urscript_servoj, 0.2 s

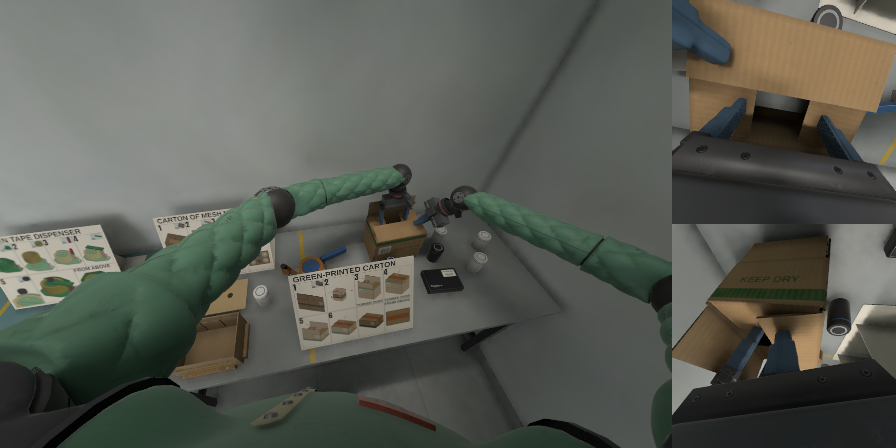R joints 54 54 -73 92 94 -53 -87, 812 -281 981, 15 55 -82, -89 -28 -35, 0. L joints 66 1 -83 58 76 -85 -108, 845 -189 961, -16 -5 -99, -28 96 0, 100. Torso joints 917. Base. Camera 146 1 1675, 67 6 -74, 9 -100 0
servoj([0.9481, 0.9356, -1.2674, 1.6013, 1.6492, -0.9224, -1.5160]) # right
rq_move(255) # right
servoj([1.1584, 0.0229, -1.4500, 1.0099, 1.3191, -1.4873, -1.8858]) # left
rq_move(24) # left
set_torso([0.917])
set_base([0.000, 0.000, 0.0000])

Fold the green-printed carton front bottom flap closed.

servoj([0.9432, 0.9311, -1.2700, 1.5939, 1.6439, -0.9196, -1.5173]) # right
servoj([1.1562, 0.0236, -1.4497, 1.0105, 1.3203, -1.4858, -1.8869]) # left
set_base([0.000, 0.000, -0.0001])
